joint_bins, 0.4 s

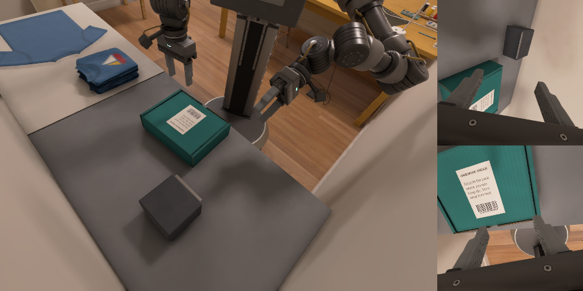R joints 110 17 -111 99 -66 15 13, 536 -104 175, 4 10 -99, -34 -94 -11, 66. L joints 59 45 -54 124 -58 -45 18, 592 170 196, 75 -39 -53, 47 -25 85, 77. Torso joints 696. Base. Camera 1035 168 625, -56 -13 -82, -36 93 10

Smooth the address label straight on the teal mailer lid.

141 166 135 162 126 128 127 173 128 128 128 128 128 128 128 178 128 128 128 128
